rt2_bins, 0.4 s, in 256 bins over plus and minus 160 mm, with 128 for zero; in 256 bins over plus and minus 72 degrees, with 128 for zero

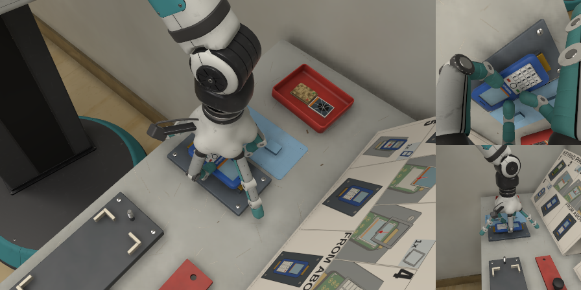R 546 253 31, 0 0 -100, -21 98 0, 33, tips 0 -24 129, 108 -35 133, 15 19 129, -14 21 129, -110 -36 132. Camera 821 29 658, -41 32 -85, 59 81 2

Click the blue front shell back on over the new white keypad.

0 129 128 133 128 128 128 196 128 123 133 127 129 129 131 132 132 125 131 132 129 128 129
